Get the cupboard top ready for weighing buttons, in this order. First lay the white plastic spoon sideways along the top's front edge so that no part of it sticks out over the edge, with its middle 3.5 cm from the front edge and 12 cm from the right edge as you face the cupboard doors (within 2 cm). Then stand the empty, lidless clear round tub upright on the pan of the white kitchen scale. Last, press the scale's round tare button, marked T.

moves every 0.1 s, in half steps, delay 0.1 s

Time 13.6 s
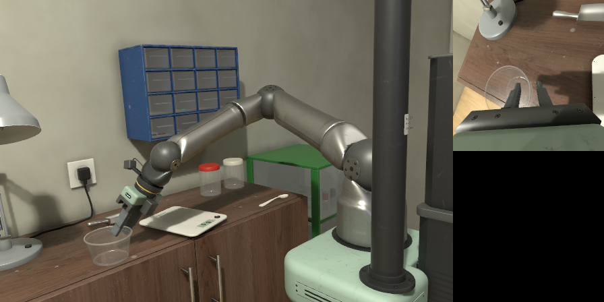C510 R427591471442582499539529588029e533516520

hold
hold
hold
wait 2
R502486504
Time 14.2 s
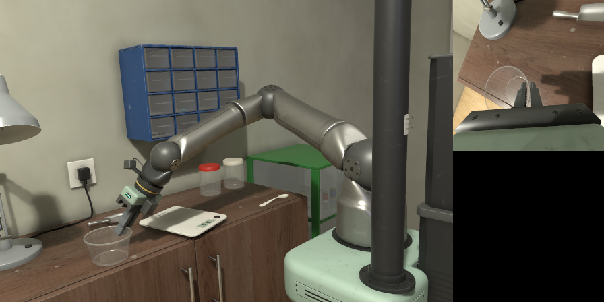C510 R427591471442582499539529588007e533516520

R506468508
R520452522500504500500
R529446537500508500500
R545460556500514500500
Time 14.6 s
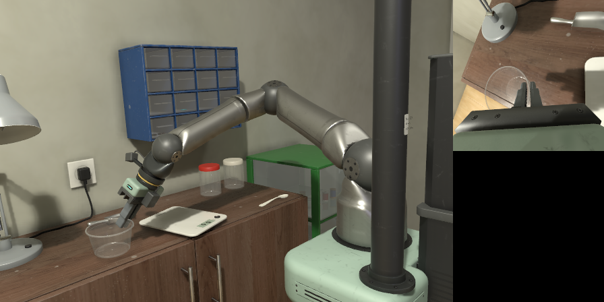C510 R429585474442582499540529587007e537512520

R557482570500520500500
R560494577500522500500e574486519
R562500576500522500500e573492518
R563502578500522500500e572490511
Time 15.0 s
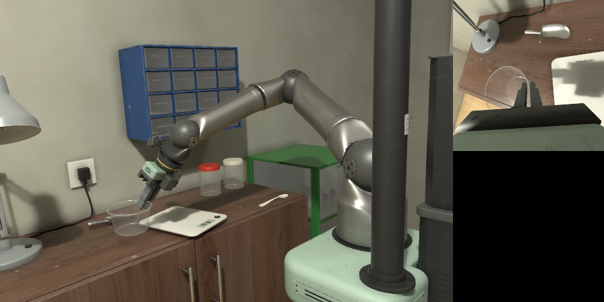C510 R440579488442581507551529581007e552506523

R562502576500522500500e572490507
R562502576500522500500e571490503
R562504576500524500500e568492502
R559508571500522500500e561496501
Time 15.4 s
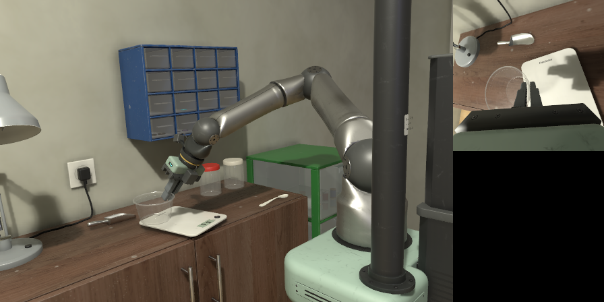C510 R454580505444581517564529571007e568504525

R552512566500520500500e551500499
R539514548499514498500e536502500
R526512530501510497500e521504501
R512506516e510502502
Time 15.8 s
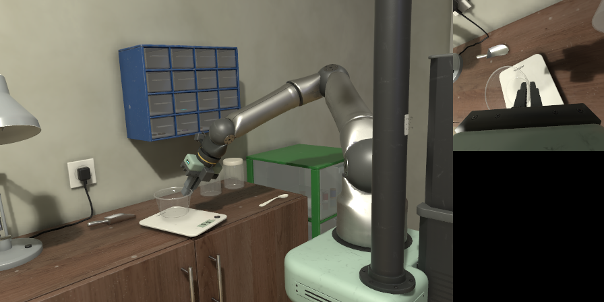C510 R466582519447581524574530561007e579504525

Re503500501
R500500500
hold
R500502500
R500508500
